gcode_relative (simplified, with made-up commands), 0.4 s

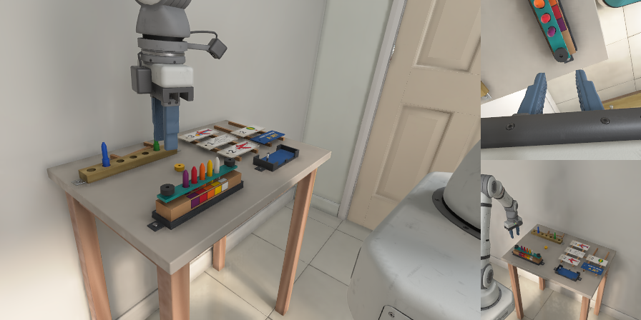R 496 210 924, 1 1 -100, -98 18 -1, 35. Base. Camera 104 443 1090, 62 -67 -41, -70 -71 7

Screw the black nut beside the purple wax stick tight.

M2
